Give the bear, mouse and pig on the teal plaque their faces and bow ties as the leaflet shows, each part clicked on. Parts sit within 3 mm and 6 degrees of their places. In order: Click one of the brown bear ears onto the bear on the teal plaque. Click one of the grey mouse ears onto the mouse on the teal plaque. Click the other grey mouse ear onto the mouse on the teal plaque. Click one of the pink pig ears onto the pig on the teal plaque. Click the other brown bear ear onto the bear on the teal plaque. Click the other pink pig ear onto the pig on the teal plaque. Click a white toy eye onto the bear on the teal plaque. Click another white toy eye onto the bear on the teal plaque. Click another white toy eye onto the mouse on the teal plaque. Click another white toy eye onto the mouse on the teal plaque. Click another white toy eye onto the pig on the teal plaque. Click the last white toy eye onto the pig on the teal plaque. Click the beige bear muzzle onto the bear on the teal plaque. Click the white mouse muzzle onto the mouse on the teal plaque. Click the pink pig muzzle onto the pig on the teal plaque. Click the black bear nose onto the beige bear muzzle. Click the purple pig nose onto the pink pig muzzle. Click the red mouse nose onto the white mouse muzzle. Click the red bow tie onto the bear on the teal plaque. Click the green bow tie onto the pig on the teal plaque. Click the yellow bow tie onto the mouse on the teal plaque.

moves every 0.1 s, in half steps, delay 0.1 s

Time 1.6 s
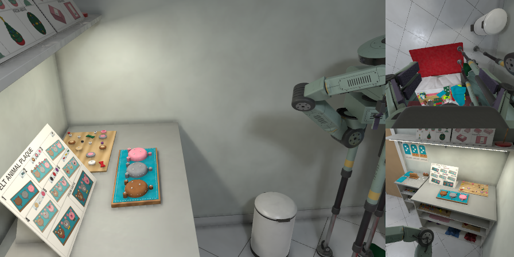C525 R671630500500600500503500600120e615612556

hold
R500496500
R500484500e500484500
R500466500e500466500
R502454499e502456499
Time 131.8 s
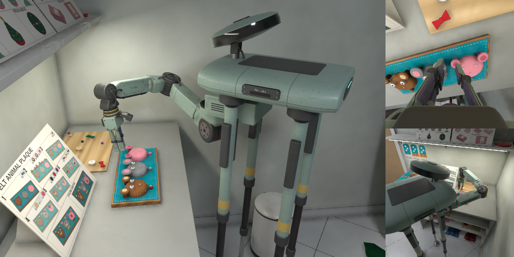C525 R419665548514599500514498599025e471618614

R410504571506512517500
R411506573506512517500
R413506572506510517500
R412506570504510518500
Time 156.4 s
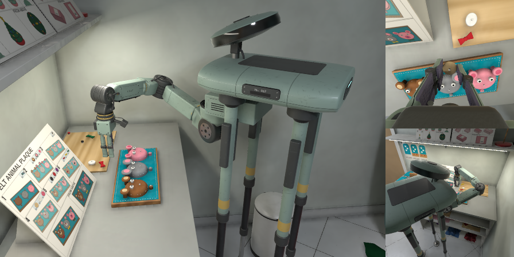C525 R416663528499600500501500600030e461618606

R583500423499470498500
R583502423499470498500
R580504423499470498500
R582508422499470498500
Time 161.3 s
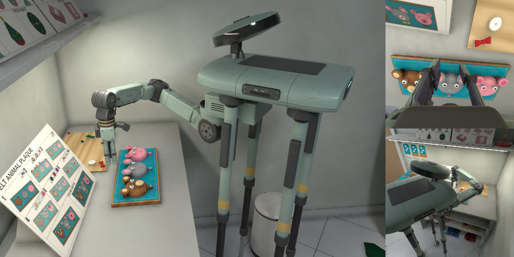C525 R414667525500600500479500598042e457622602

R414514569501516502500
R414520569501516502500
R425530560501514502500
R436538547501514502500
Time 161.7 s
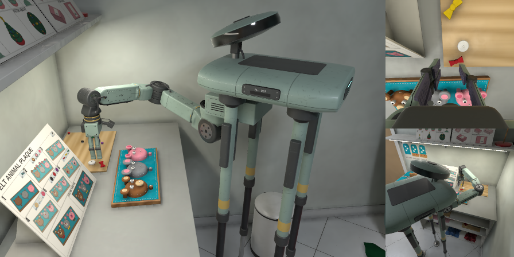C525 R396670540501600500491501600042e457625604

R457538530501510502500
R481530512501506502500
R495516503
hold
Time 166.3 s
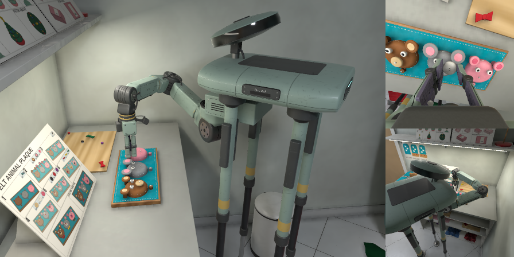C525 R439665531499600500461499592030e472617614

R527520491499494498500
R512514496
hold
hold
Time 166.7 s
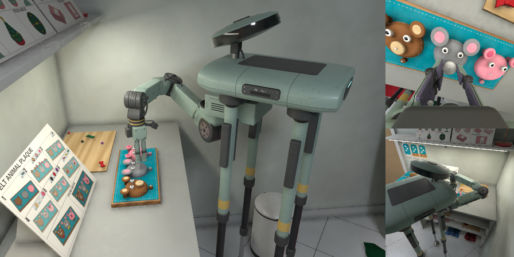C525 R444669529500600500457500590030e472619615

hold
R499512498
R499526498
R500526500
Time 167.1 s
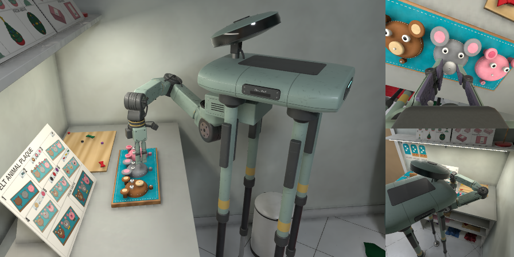C525 R444672529500600500457500590030e471620615

R498520501
R498514501
R500512500
R500512500
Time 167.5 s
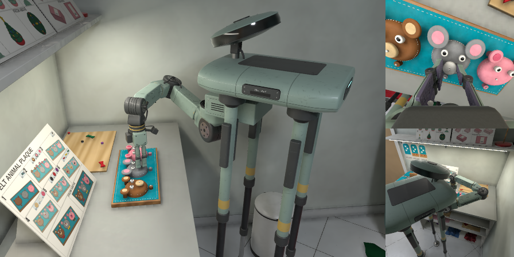C525 R444675529500600500457500590030e471621615

R500516500
R500518500
R500526500
hold
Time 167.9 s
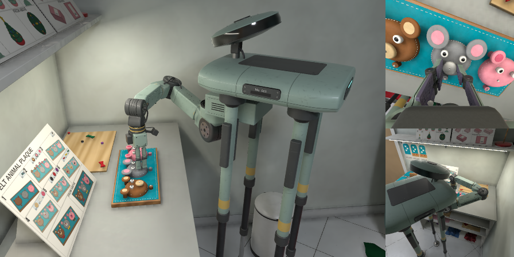C525 R444676529500600499457500590030e471622616

hold
R500512500
R500500500
R500496500
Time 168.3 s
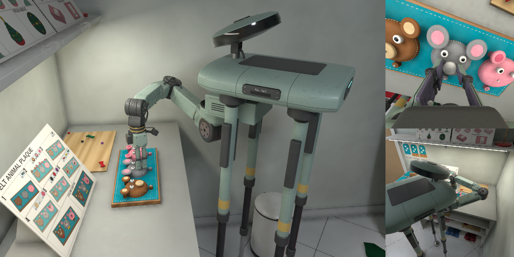C525 R444676529500600499457501590030e471623616

hold
hold
hold
hold
R500498500503500501510
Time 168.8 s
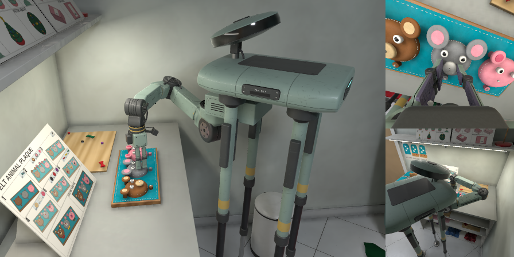C525 R444676529500600499457501590030e471623616

R500498500503500501509
R500500500
hold
hold
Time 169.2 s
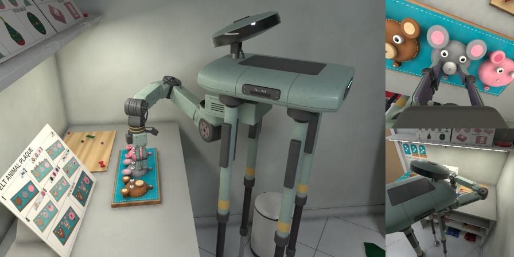C525 R444676529500600500457500590039e471622615

R500498500
R500484500
R496470502500502500503
R482460509501512502500
R463458516501526502500
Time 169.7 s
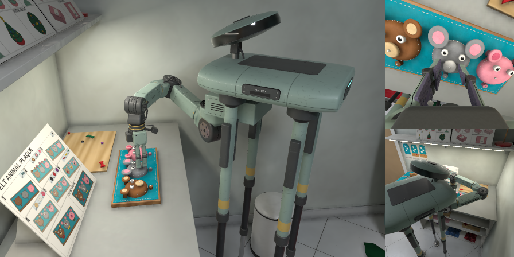C525 R444673529500600500458500591039e471620615

R444466523501534502500
R430480530501538502500
R423492534502538504500
R419496535503538505500
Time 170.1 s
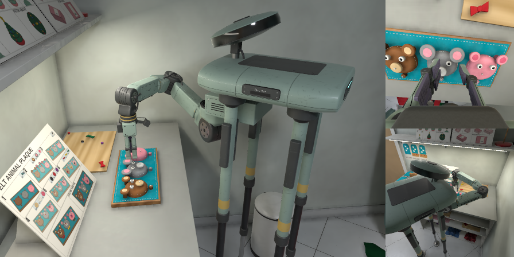C525 R430665535499600501484499599042e472616614

R423500534502538504500
R421502534502540504500e492486488
R421504534503538505500
R421504534503538505500
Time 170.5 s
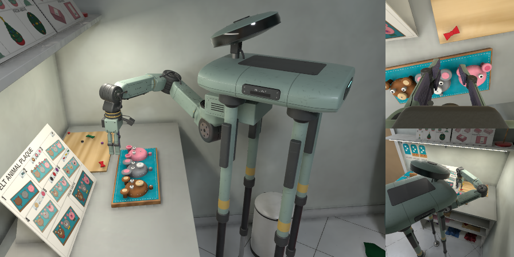C525 R416665542498600503509498600042e471614612

R423504534502538504500
R421504534502538504500
R423504534503538505500
R420504533501540506500
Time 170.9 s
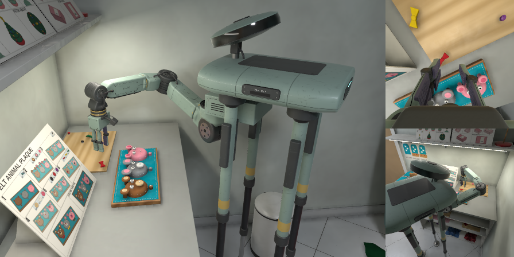C525 R396666550497600505541497591042e465613607

R420504533501538506500
R421506534503538505500
R423506534503538505500
R420506533503538505500
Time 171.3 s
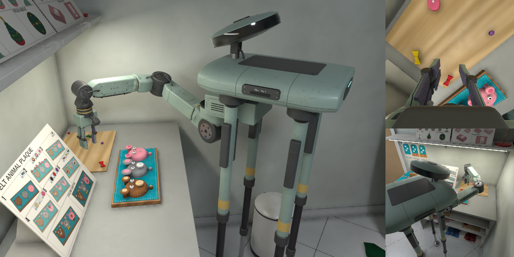C525 R381667557496600507563497578042e459614602

R422506532502538504500
R422510532502538504500
R420514533503540505500
R424520531503538505500
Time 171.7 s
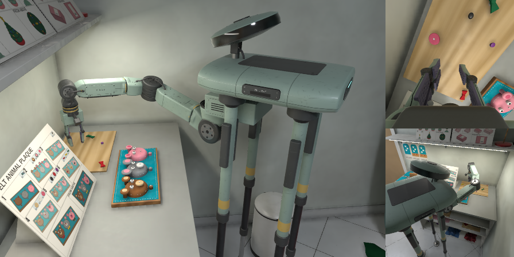C525 R364668565497600509583498556042e450617591

R434528528503534505500
R444536523503530505500
R464534513503524505500
R484526503504514503500
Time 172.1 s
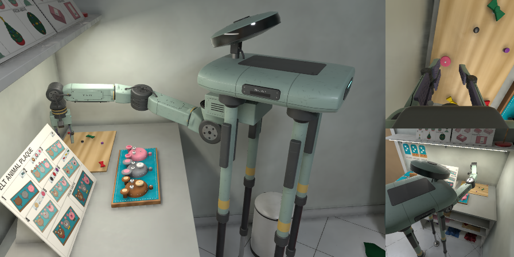C525 R349675571497599511595499530042e440624575

R496514500503506501500
R497506499
hold
hold
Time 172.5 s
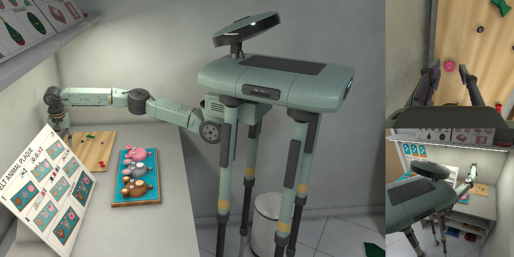C525 R348677572497599513597500526042e439625574

R500510500
R500520500
R499526498
R501526497
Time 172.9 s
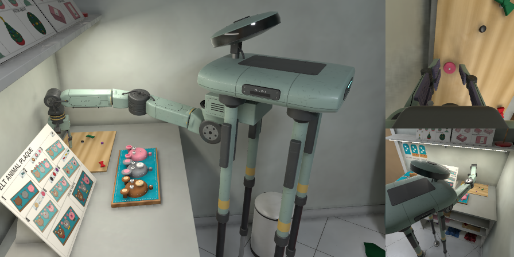C525 R348680572497599513597500526042e439626575

R501522497
R500516500
hold
hold
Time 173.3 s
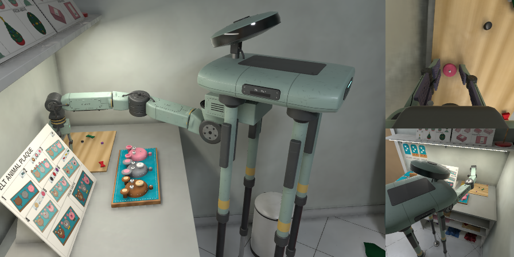C525 R348684571497599513597500526042e439628576

R500500500498500501479
hold
R500500500500500500500
hold
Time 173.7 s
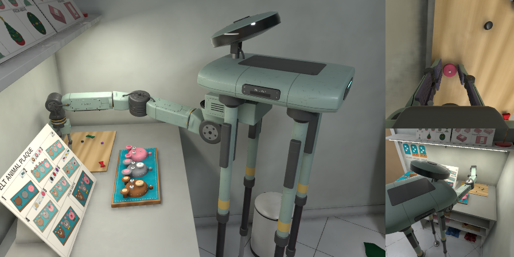C525 R348684571496599512597500526032e440628576

hold
hold
hold
hold
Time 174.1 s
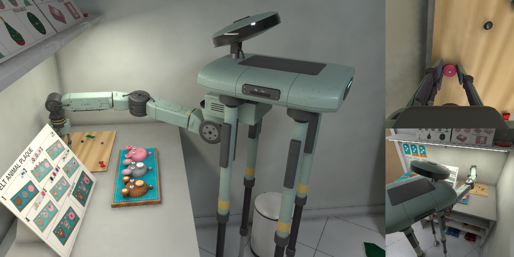C525 R348684571497599512597500526031e439628576

hold
hold
R500490500
R500478500
R502464499500508500500
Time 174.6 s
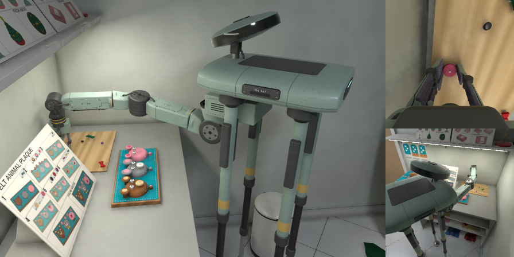C525 R348682571497599512597500526031e440627576

R508452498500518500500
R523444497500526500500
R539440498500532500500
R558448496499536498500
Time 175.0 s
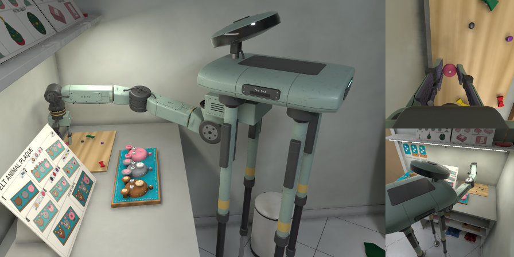C525 R353670571498599513600501508031e442621579

R571462494499538498500
R581474491499540498500
R585482491499540498500
R585492491499540498500
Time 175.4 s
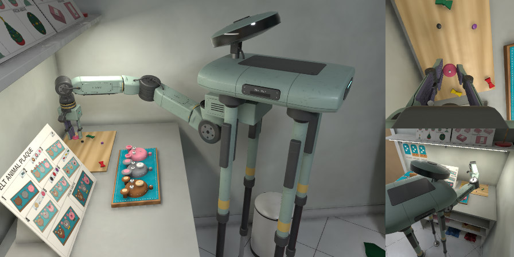C525 R369664569501599513598501479031e452613593

R586496493498540496500
R585500491498540496500
R585500491499540498500
R585500491499540498500
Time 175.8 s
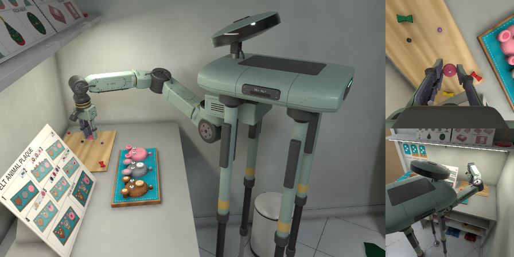C525 R388663567505599512587501451031e464608603

R585500491496538497500
R585502491496538497500e550500542
R585502491499540498500e547506541
R583502492499540498500e550496533
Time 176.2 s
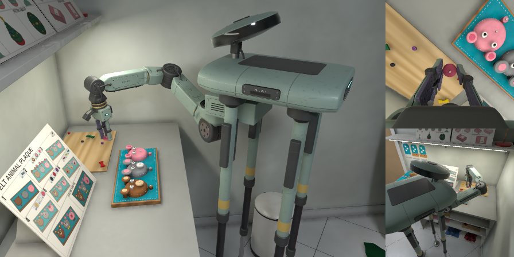C525 R404663566508599510572501431031e472606610

R585502491499540498500e554490529
R584502490499538498500e547510532
R584504490499540498500e548516534
R583508492498540496500e553506530
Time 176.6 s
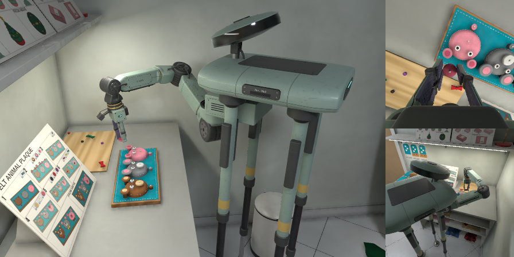C525 R422664564510599507549501413031e483606617

R579510492498536496500e554498523
R565514492499530498500e542510522
R550518493499526498500e525530523
R530518497497518499500e512528516
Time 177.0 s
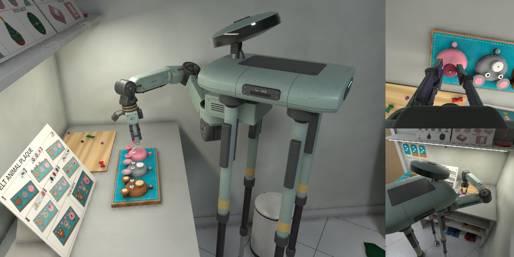C525 R437666562512599504526501403031e494607622

R513516498499510498500e506514508
hold
R500502500500502500500
hold
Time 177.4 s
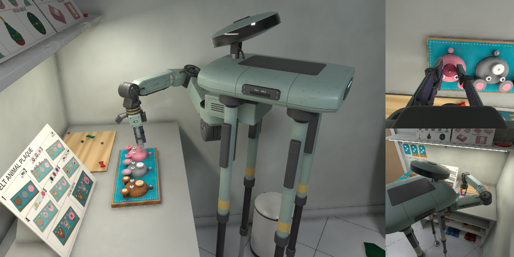C525 R440669562513599503519500402031e496611625

R500500500
R500502500
R499512498
R499522498
R497524499
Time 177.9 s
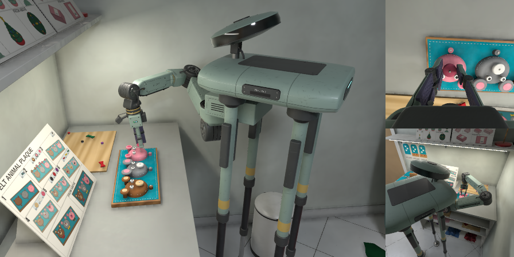C525 R440671562513599502518500402031e496612625

R499518498
R500514500
R500512500
R500514500
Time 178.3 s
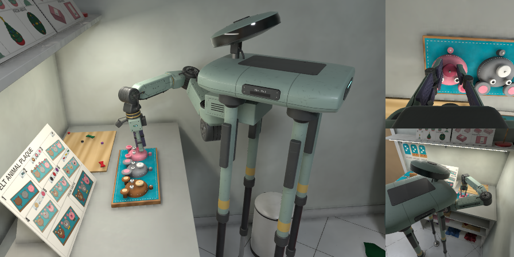C525 R440674562513599503518500402031e495613625

R500516500
R500518500
R500524500
R500524500
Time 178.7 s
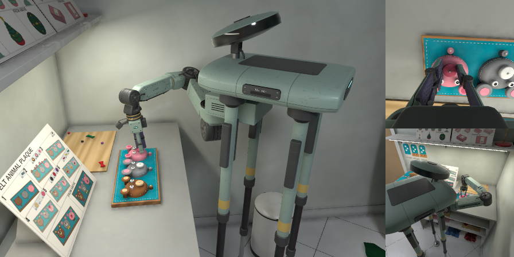C525 R440676562513599502518500402031e495614625

hold
hold
R500510500
R500498500
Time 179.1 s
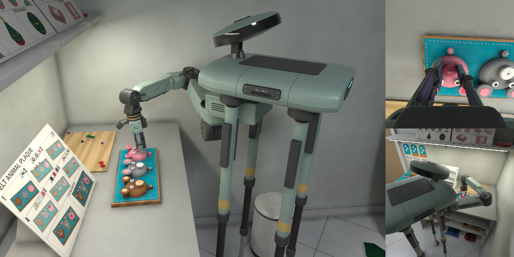C525 R440676562512599503518500402031e495614625

R500496500
hold
hold
hold
hold
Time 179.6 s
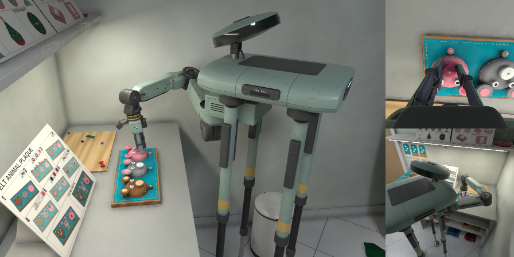C525 R440676562513599503518500402031e495614625

R500498500500500500510
R500500500500500500508
hold
hold
hold
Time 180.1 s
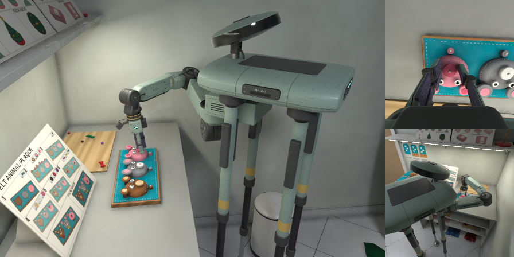C525 R440676562513599503518500402039e495614625

R500498500
R500486500
R496472502500500500485
R480460510
R458454519499500503500
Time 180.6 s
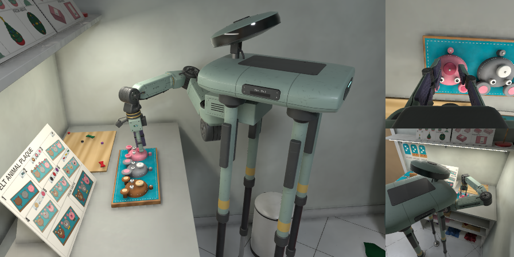C525 R440673562513599503518500402038e495612625

R428464531
R409482541500498504500
R397494544500500504500
R395500545499500507500
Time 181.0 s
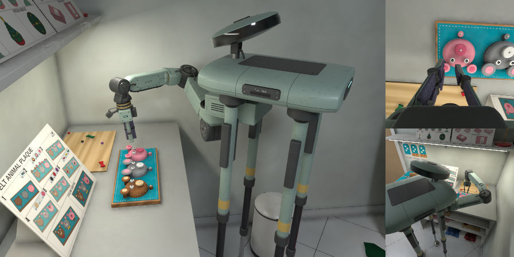C525 R423665569510599502519500402024e488612622

R397506544
R398508546501500506500
R398508546501500506500
R396508547501500506500
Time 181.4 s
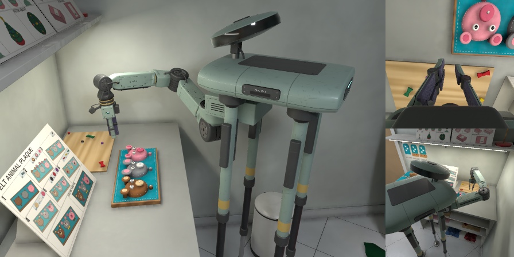C525 R403666578508600501519499402024e479614618

R393510546501500506500
R395512545502500508500
R397516544502500508500
R401520542501500506500
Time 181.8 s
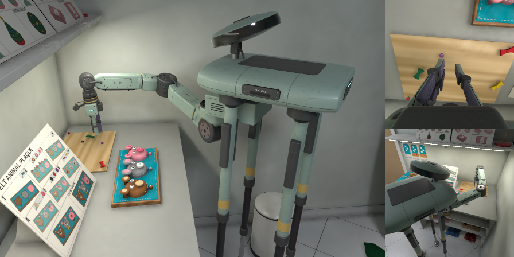C525 R381668588505600500519499402024e465618609

R411530537501500506500
R428540531501500506500
R456538519
R480530510503500505500
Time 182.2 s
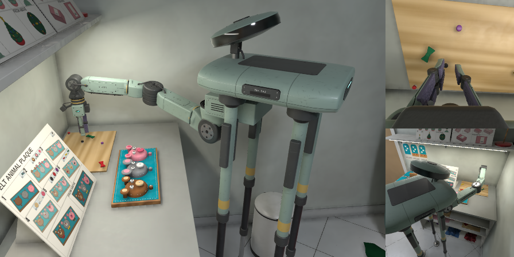C525 R362673596502600499518498402024e451624595

R493516504
hold
hold
hold
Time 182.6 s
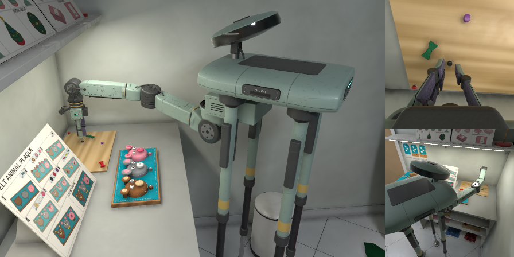C525 R360677597500600500518500402024e450626595

R500510500
R500520500
R499528498
R497528499
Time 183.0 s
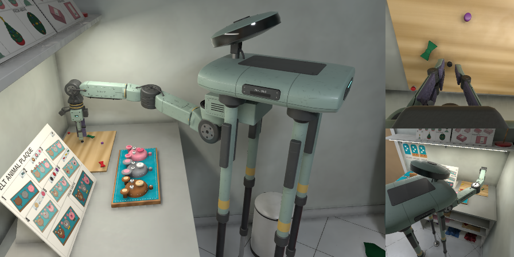C525 R360680597500600500518500402024e450627595

R500522500
R500514500
hold
R500502500
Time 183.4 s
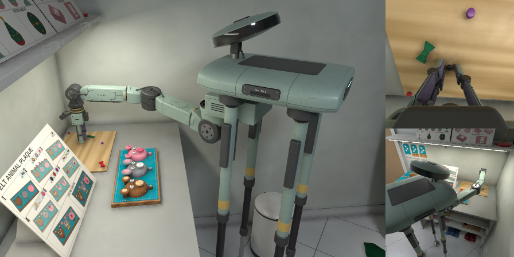C525 R360684597500600500518500402024e450630596

R500500500500500500483
hold
hold
hold
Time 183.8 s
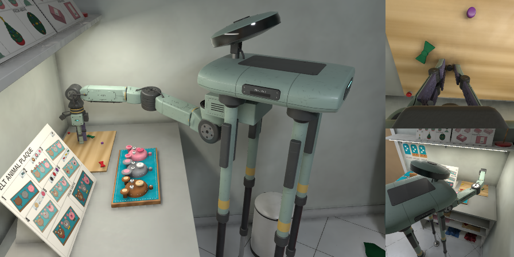C525 R359685597500600500518500402017e450630596

hold
hold
hold
hold
